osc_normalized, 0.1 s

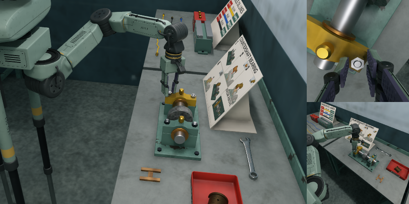R 699 105 990, 0 0 -100, -87 -49 0, 28. Base. Camera 683 -1016 1651, -3 84 -55, 99 8 6

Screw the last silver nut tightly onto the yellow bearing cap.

[0.000, 0.000, 0.000, 0.000, 0.000, -0.049, 0.84, 0.000, 0.000, 0.000]
